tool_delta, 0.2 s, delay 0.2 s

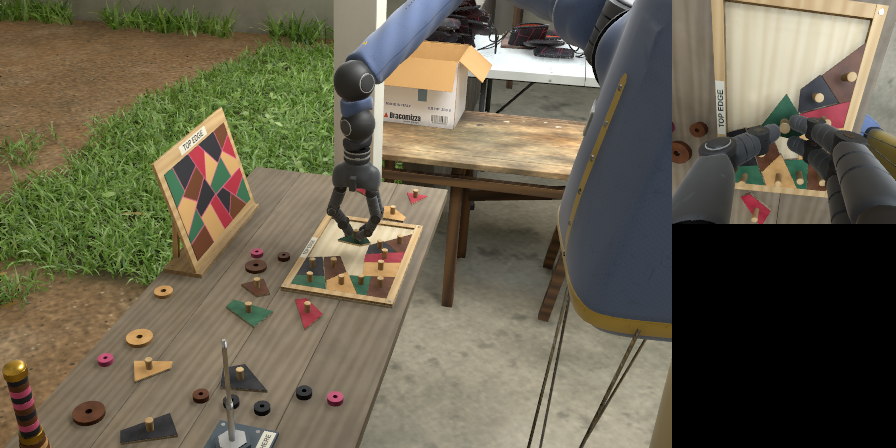R 44 883 1594, -1 100 0, 97 1 -23, 9, tips 0 -16 176, 15 16 178, -15 15 178. Base. Camera 966, 0 48 88, 100 0 0

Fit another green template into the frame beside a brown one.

R586559500500499432498t500501499i500498499m500500500 B500500500
